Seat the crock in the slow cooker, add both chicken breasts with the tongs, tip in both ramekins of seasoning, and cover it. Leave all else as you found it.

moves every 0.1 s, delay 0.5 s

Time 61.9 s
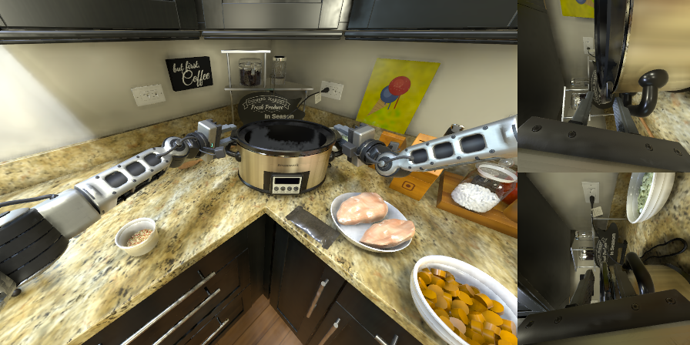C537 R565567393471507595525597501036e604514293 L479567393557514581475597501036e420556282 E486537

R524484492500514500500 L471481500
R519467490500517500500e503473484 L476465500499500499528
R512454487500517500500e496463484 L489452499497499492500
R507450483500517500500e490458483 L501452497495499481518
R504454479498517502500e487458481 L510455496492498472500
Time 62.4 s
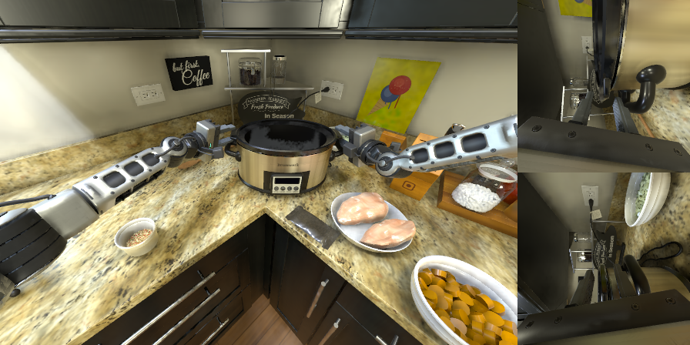C537 R568567393475507596526597499036e604514293 L476567393557515581474597501036e419556282 E486537

R502462475495516506500e489463479 L514458496490498467500
R499478472490514513500e499476476 L514461495488498465500
R496497471484511522500e504485476 L512466495486499465500
R493509471481509529500 L508470496485499466500
R491511470481509531500 L504474496484498466500
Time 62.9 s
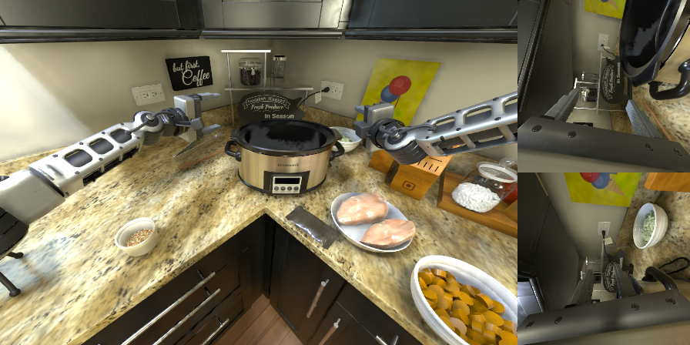C537 R575547386504508600524597492036e604500285 L470547392559508581493600495084e412548281 E486537

R491510470481508533500 L501479496483498466500
R490507472483507534500 L499482496482497467500
R490505474485507535500 L497487496482496467500
R490503475486506535500 L495490497481496468500
R489501474487506535500 L492495497481495468500e496488497
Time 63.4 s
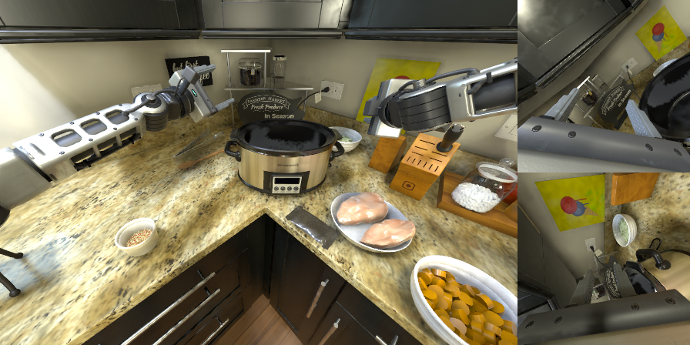C537 R574542370517537591485592465036e604487272 L476528390556492583554580472084e411540281 E486537

R489499472487506535500 L490497496480493468500e495490496
R487496467488505531500e521524473 L489503495480492469500e496492496
R485492461489505524500 L487506494480491470500e494492495
R486490462490504517500 L484509491480489471500e494496496
R490491468492502511500 L483512489480487471500
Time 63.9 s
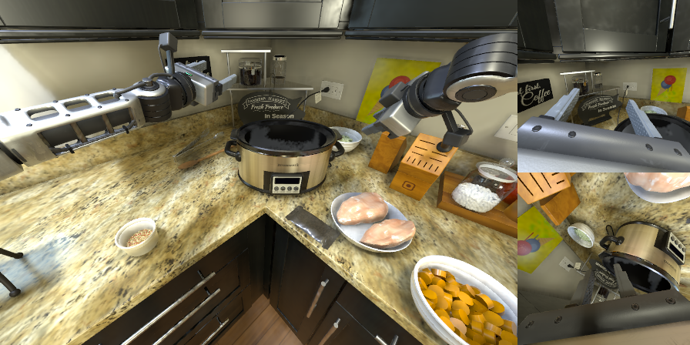C537 R568545356493566575432552448036e609486258 L474520388544490589589521459084e408529280 E486537

R495494480495501506500 L482515488480484472500
R498498491 L480518486480482473500
L478520482481481474500
L476521478482479476500
L476520476484478480500
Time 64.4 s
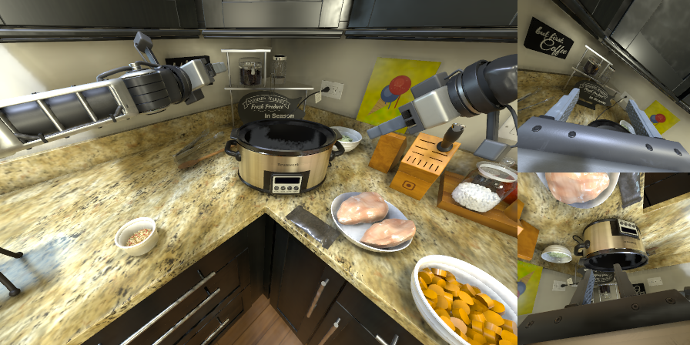C537 R561541337467570564414505450036e618496243 L467523384525506597587456480084e405526278 E486537

L479518477487480484500
L483515482490484488500
L487510487493489492500
L493505493496493495500
L497502497
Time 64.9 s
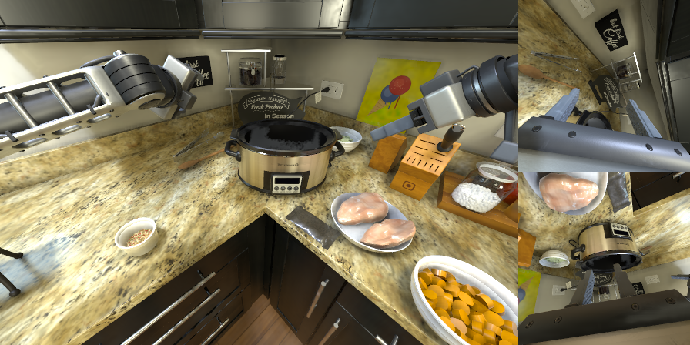C537 R560540333465570562413501450036e619498239 L455533374500534594554421528084e402528276 E486537

hold
hold
hold
E510500
E534500
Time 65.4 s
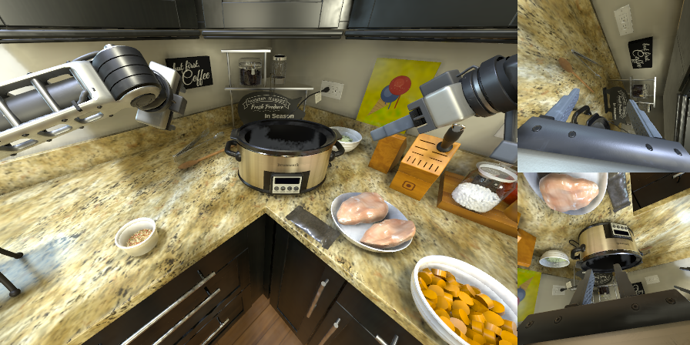C537 R560540333465571562413501450036e619498239 L448539367486548587531419549084e401529275 E486537

E568501
E599502
E617503
E618503
E601503
E568502
